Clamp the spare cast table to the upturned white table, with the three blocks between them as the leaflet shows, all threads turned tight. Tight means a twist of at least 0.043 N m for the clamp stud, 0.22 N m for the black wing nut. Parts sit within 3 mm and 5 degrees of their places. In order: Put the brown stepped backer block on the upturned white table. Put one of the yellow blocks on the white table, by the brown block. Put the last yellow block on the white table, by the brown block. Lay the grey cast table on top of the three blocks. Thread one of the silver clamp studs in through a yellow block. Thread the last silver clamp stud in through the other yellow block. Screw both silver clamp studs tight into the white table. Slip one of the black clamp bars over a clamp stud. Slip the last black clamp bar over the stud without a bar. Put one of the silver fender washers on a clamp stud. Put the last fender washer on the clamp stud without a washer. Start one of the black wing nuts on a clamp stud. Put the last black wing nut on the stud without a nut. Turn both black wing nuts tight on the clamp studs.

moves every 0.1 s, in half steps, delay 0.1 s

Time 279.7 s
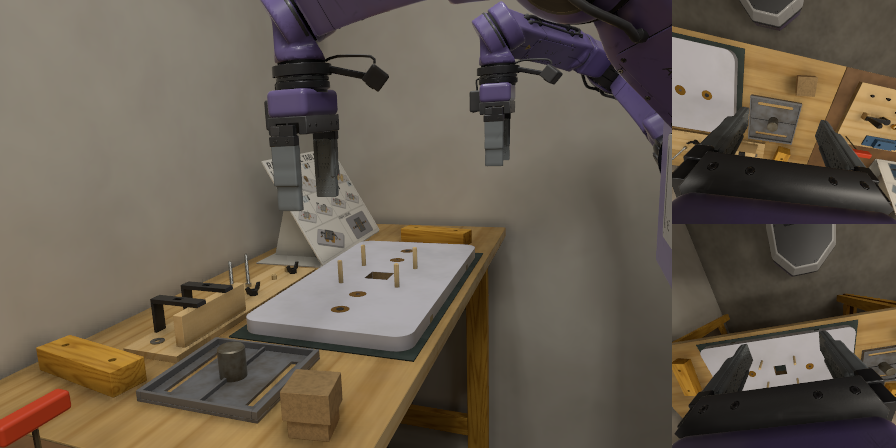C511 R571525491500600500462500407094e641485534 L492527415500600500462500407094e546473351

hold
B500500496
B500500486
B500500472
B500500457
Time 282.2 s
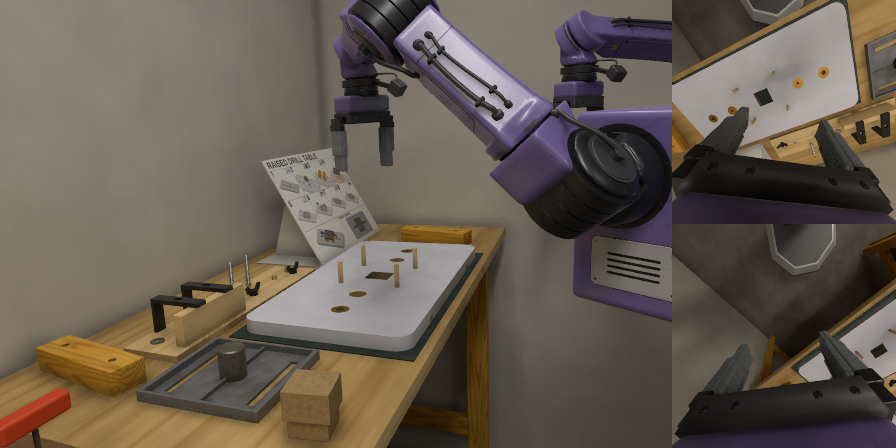C511 R619525530500600500417500445094e703485523 L511527512500600500416500445094e520473426

B569500500
B571500500
B571500500
B568500500
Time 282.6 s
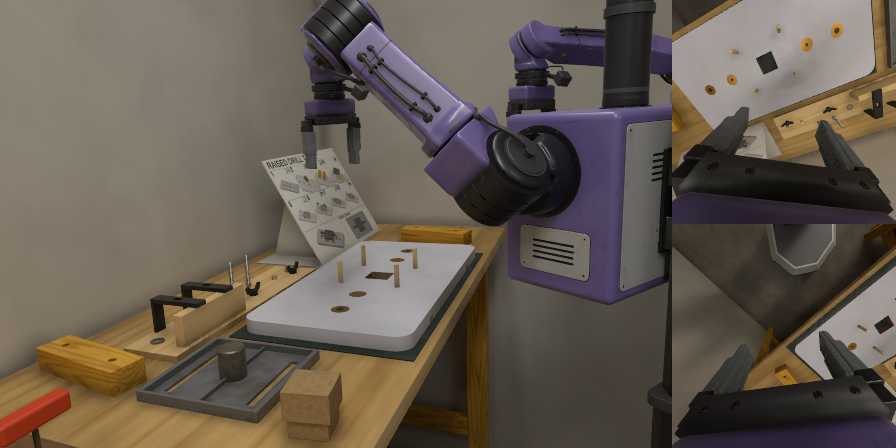C511 R603525554500600500417500445094e688485546 L496527535500600500416500445094e505473449

B562500500
B554500500
B545500500
B535500500
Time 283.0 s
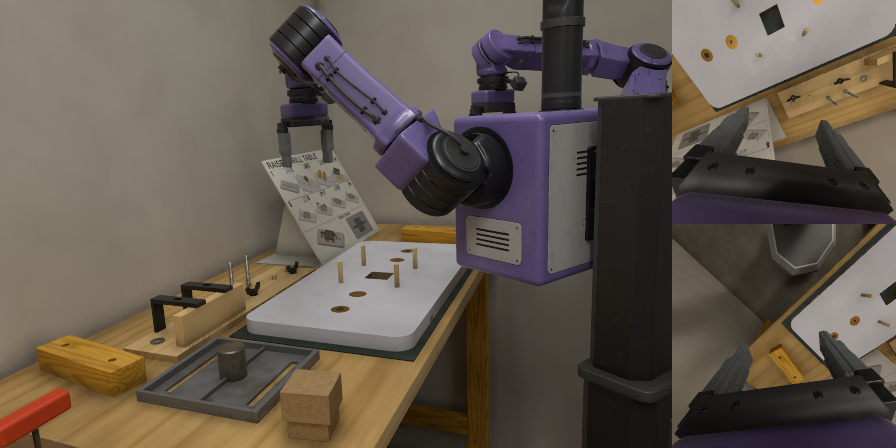C511 R590526575500600500417500445094e674485567 L482527556500600500416500445094e492473470

B523500500
B511500500
B502500505
B499500516
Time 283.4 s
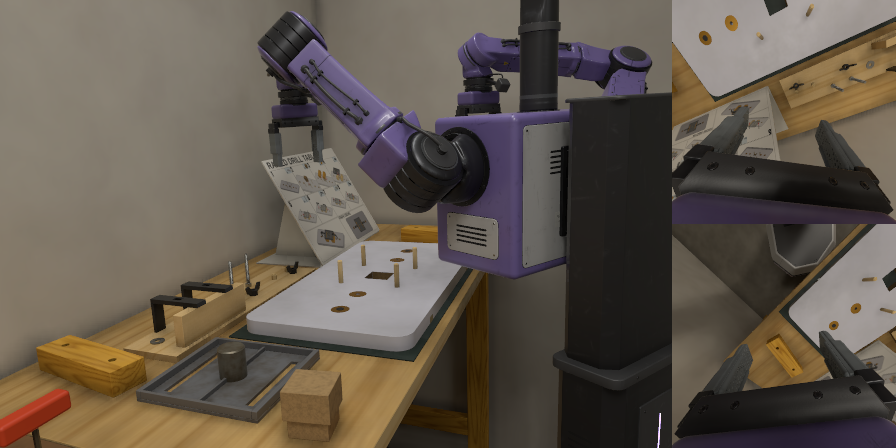C511 R585526582500600500417500445094e668485576 L477527563500600500416500445094e486473479

B499500531
L496502498 B500500545
R493502501 B500500556
L495502498 B500500565
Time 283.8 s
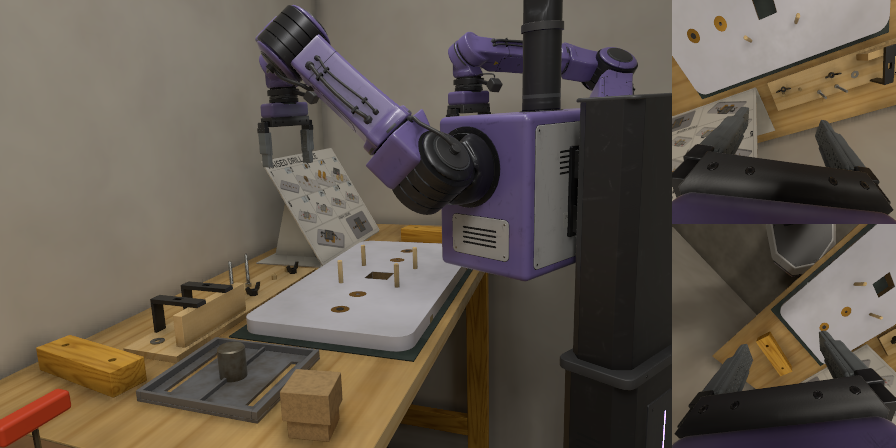C511 R576525580500600500422500437094e661485581 L471527552500600500422500438094e486473471

R497498497 B500500572
B500500578
B500500582
B500500583
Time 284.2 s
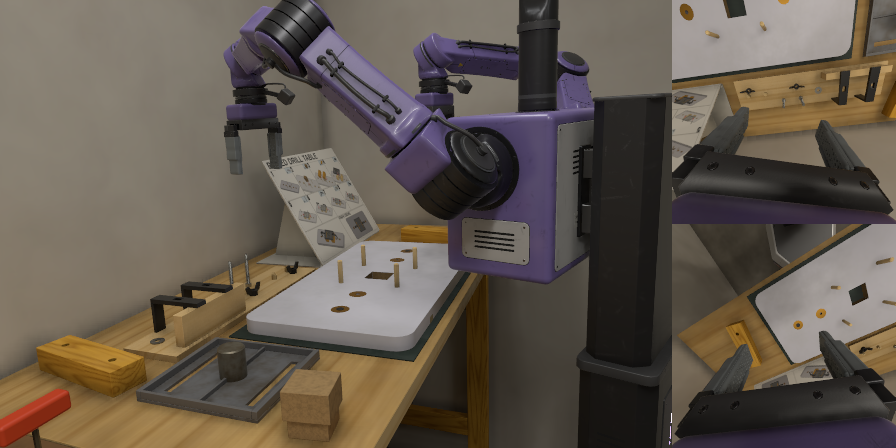C511 R555525573500600500437500423094e638485592 L457527524500600500436500423094e489473450

B500500581
L501500498 B500500576
B500500570
B500500562
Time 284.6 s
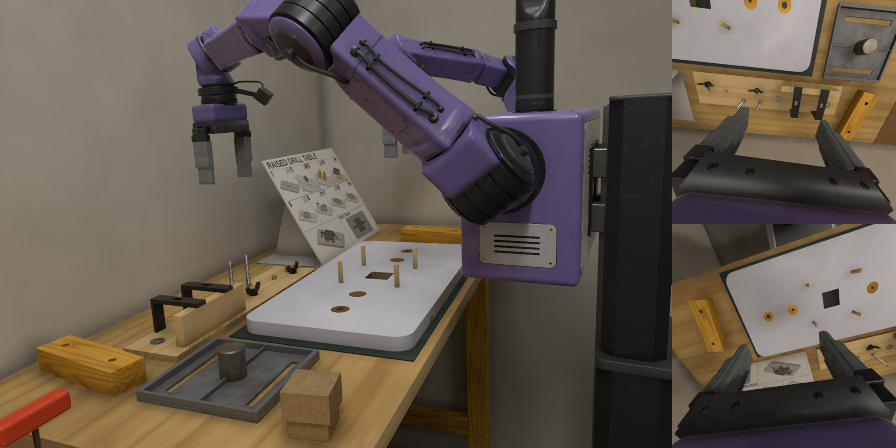C511 R533525562500600500455500411094e611485599 L450527493500600500455500411094e497473426

B500500552
R501500503 L501500503 B500500539
B500500526
R503500503 L500498504 B500500512
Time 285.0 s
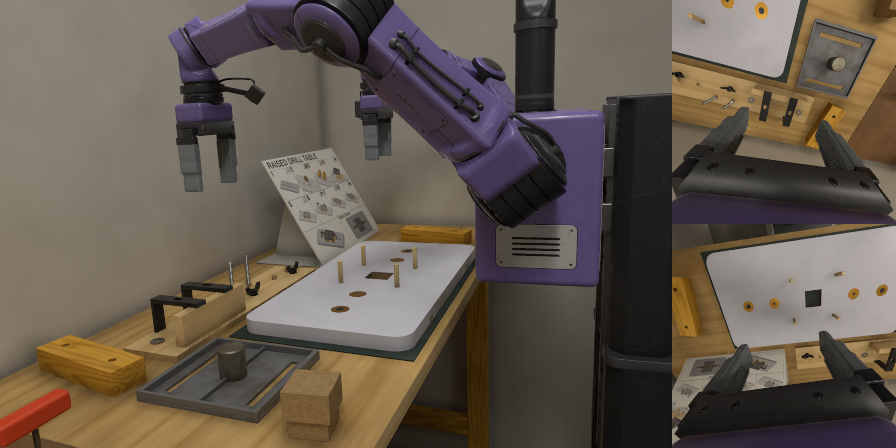C511 R522525553500600500468500405094e592485600 L449527472500600500468500405094e506473412

L501498507
hold
L501500503
hold
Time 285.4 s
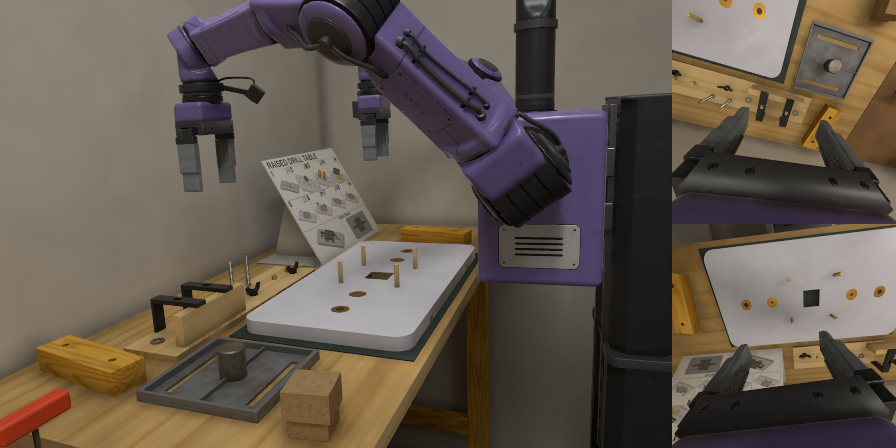C511 R522525553500600500469500405094e589485600 L449527472500600500469500405094e507473411

R501500498
hold
hold
hold
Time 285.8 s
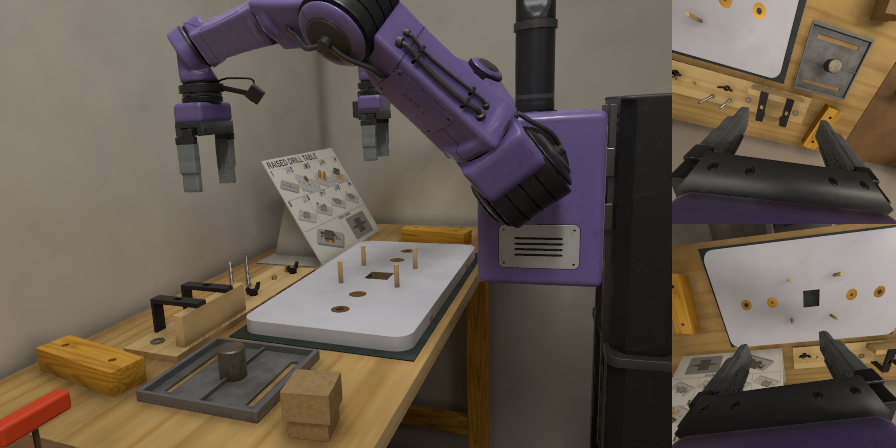C511 R522525552500600500469500405094e589485600 L449527471500600500469500405094e507473411

R508512521500502500482 L511510481500500500484
R518526543500504500500 L522522460
R531546577500508500500 L541538428500498500500
R542560602500510500500 L555550406
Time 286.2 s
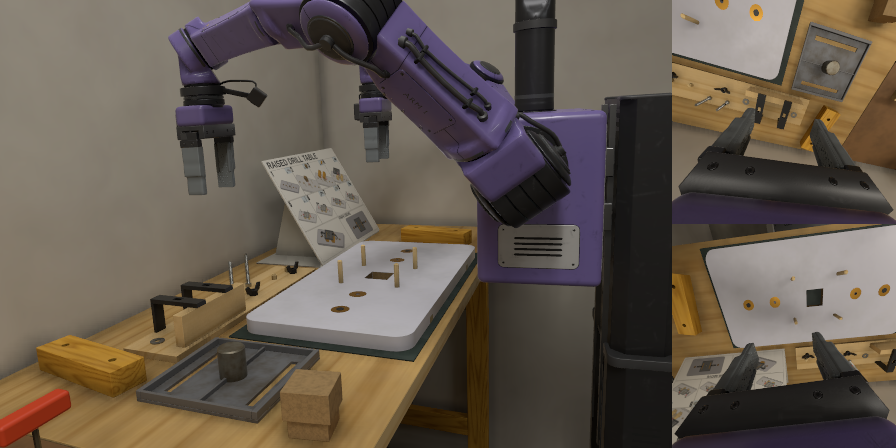C511 R523527556500600500468500405076e591487601 L450529468500600500469500405078e507473408

R550570619500514500500 L567558390500496500500e544522373
R553576627500514500500 L572564383
R554578629501514498500 L574566380500496500500
R553578631501514498500 L574568380e549582360
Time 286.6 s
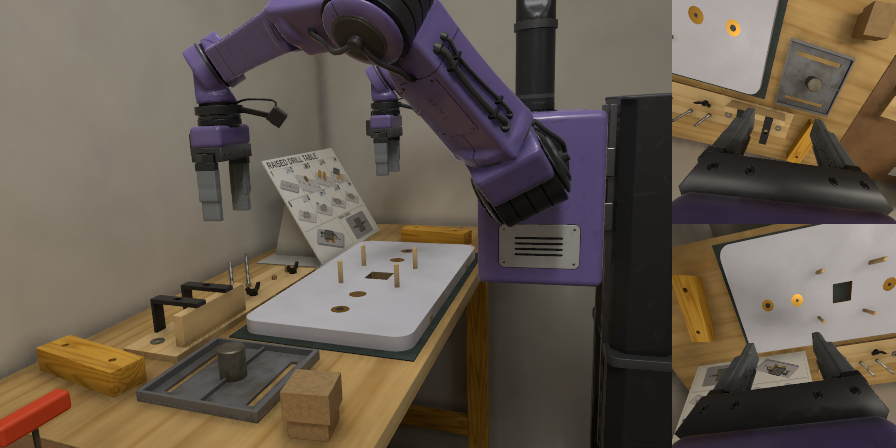C511 R530538573499600499462499408076e602501608 L459537452499600500470500404078e513475391

R553580631501514498500 L574568380499496497500e542622357
R553580631503514499500e571632492 L574568380e540666358
R553580631503514499500e567618482 L572568379e546698372
R555580632503514499500 L572568379498498499500e556724394
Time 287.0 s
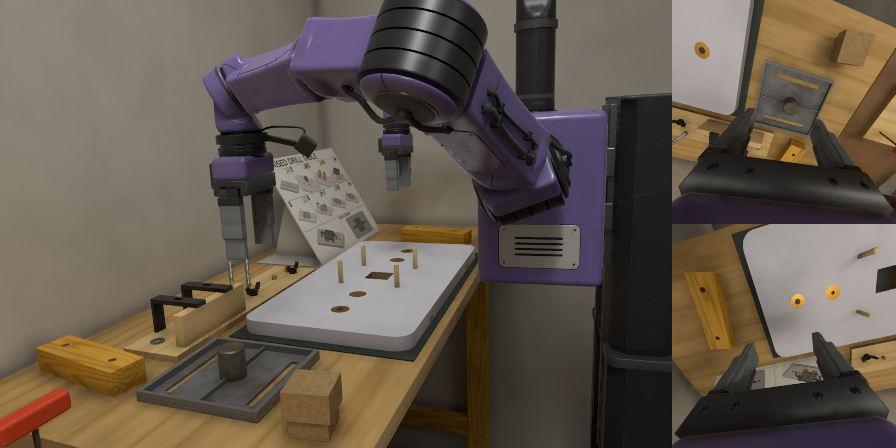C511 R538549593499600499455499410076e614522610 L471547434500600501472501404078e520490369

R556580635503516499500e560584470 L569568380e570734422
R556580635503514499500e553572469 L569570380497496501500e590720450
R556582635503514499500e546556470 L567572379e614686470
R555584632501514498500 L567574379497494501500e634642483
